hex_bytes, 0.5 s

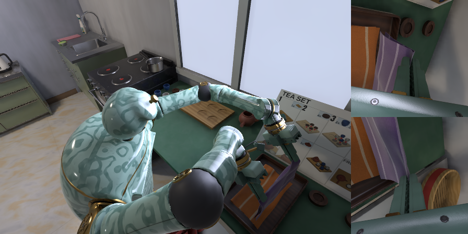R 205 580 269, 44 73 -52, 46 -68 -57, 3. L 369 578 404, 43 73 -53, 47 -68 -56, 3. Base. Camera 1519, -8 64 77, 99 12 0

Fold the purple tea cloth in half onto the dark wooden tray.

7FB8AE99C800800800F627FE8B599A800800800F4F800800800
